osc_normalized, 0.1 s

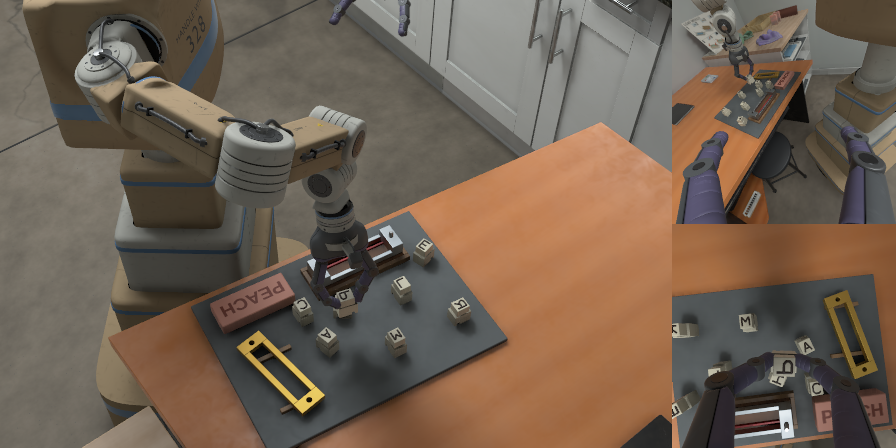R 359 -403 871, 11 -29 -95, -93 -36 0, 19, tips 0 -18 146, 0 18 146. L 386 100 1028, -30 -79 -54, -85 48 -23, 126, tips 0 75 146, 0 -74 147. Base. Camera 398 -1278 2137, -4 63 -78, 100 4 -2

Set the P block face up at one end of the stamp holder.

[-0.014, 0.059, -0.005, -0.007, 0.004, 0.211, 0.93, 0.000, 0.000, 0.000, 0.000, 0.000, 0.000, 0.000, 0.000, 0.000, 0.000, 0.000, 0.000, -1.00, 0.000, 0.000, 0.000, 0.000, 0.000, 0.000, 0.000, 0.000, 0.000]
